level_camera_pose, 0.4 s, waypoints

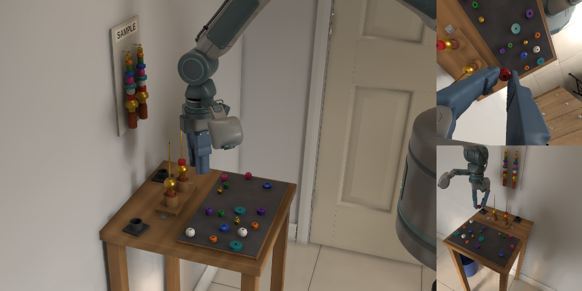R -32 646 1150, 3 100 -8, 41 -8 -91, 19. Base. Camera 1609, 0 45 89, 100 -1 0
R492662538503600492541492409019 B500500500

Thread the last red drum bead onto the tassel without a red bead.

R482648545501600492514492401015
